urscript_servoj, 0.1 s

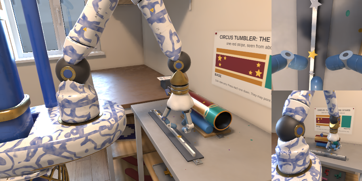R joints 16 27 -2 128 12 23 -3, 412 -98 58, 6 5 -100, 89 -45 4, 29, tips 0 -22 133, 19 11 132, -19 11 133. Torso joints 502. Base. Camera 104 -671 429, 23 92 -32, 96 -26 -6
servoj([0.2812, 0.4659, -0.0384, 2.2410, 0.2145, 0.3964, -0.0511])
rq_move(204)
set_thumb([0.000, -0.022, 0.133])
set_index([0.019, 0.011, 0.132])
set_middle([-0.019, 0.011, 0.133])
set_torso([0.502])
set_base([0.000, 0.000, 0.0000])

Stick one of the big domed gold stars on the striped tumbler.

servoj([0.2788, 0.5650, -0.0491, 2.1875, 0.2050, 0.4257, -0.0463])
set_thumb([0.000, -0.023, 0.133])
